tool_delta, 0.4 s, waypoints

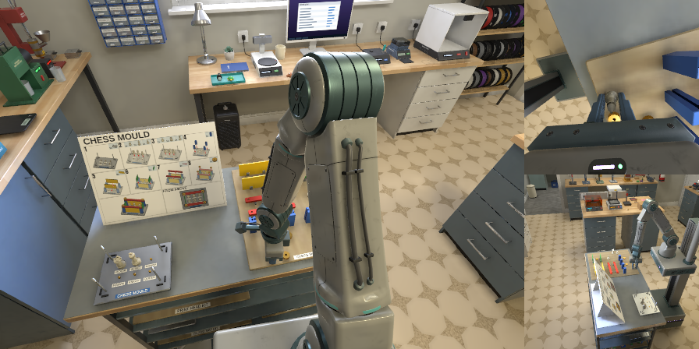R 31 724 377, 0 100 0, -3 0 100, 24. Base. Camera 747, 0 71 71, 100 0 0

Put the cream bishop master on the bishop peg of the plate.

R500500489500500500476
